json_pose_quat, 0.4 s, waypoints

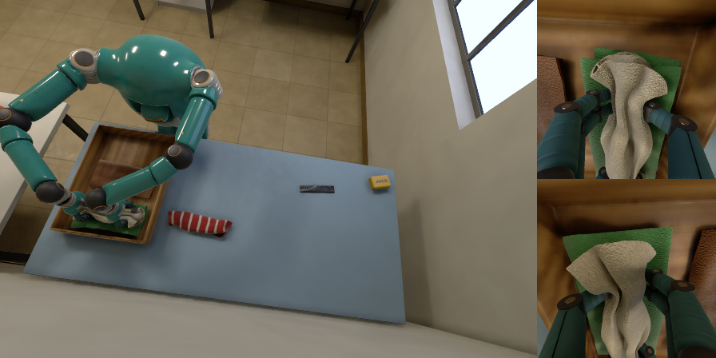R 585 -175 43, 0 0 -100, -100 -2 0, 20, tips 0 -19 145, 12 19 146, -12 18 146. L 586 -21 43, 0 0 -100, 100 0 0, 25, tips 0 19 144, 12 -24 147, -12 -22 146. Base. Camera 764 495 1117, -38 4 -92, -13 99 10
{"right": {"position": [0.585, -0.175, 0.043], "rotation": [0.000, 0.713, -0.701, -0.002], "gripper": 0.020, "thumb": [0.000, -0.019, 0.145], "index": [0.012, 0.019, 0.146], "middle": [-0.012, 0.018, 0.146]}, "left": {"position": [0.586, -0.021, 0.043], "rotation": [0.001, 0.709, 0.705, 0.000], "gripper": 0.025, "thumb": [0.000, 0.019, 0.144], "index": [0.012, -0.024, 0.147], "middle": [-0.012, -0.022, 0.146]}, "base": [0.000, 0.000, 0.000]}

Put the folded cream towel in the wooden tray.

{"right": {"position": [0.585, -0.175, 0.064], "gripper": 0.005, "thumb": [0.000, -0.009, 0.142], "index": [0.012, 0.011, 0.144], "middle": [-0.012, 0.011, 0.144]}, "left": {"position": [0.586, -0.021, 0.064], "rotation": [0.002, 0.708, 0.706, 0.000], "gripper": 0.010, "thumb": [0.000, 0.011, 0.142], "index": [0.012, -0.015, 0.144], "middle": [-0.012, -0.014, 0.144]}}
